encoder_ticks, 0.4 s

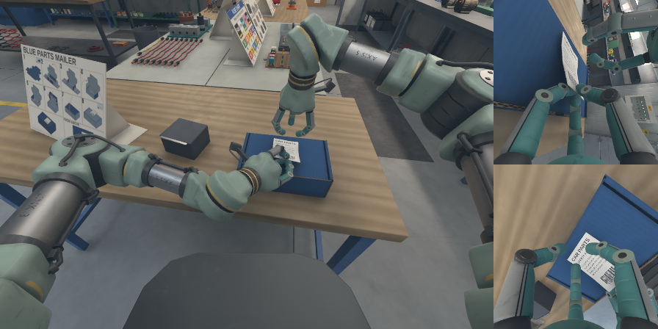R joints 97 25 -86 83 -132 116 29, 595 -128 132, 18 -3 -98, -97 16 -18, 35, tips 0 -26 146, 23 13 146, -22 13 146. L joints 79 20 -99 129 25 -81 -60, 492 -101 104, 71 -63 -32, 36 -6 93, 0, tips 0 8 146, 5 -3 145, -6 -5 146. Torso joints 253. Base. Head 0 46. Camera 107 0 489, 69 0 -72, 0 -100 0
3157,2328,1073,2993,543,3362,2375,35,0,-26,146,23,13,146,-22,13,146,2944,2281,923,3514,2335,1124,1368,0,0,8,146,5,-3,145,-6,-5,146,253,0,0,2048,2049,2571

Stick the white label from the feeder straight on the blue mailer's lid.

3156,2317,1073,2986,543,3362,2379,36,0,-25,146,23,13,146,-22,13,146,2945,2281,923,3514,2343,1125,1368,0,0,-1,142,-6,3,138,5,4,138,253,0,0,2048,2049,2571
